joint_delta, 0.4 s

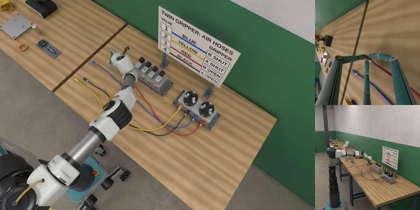R joints 86 -1 -134 51 3 23 -84, 710 261 925, 22 71 -67, -20 -64 -75, 11, tips 0 -11 198, 11 4 198, -12 4 198. Torso joints 433. Camera 319 -464 1998, 29 25 -92, 67 -74 1

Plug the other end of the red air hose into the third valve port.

R536554510622481402538489t500502500i488498496m511496496
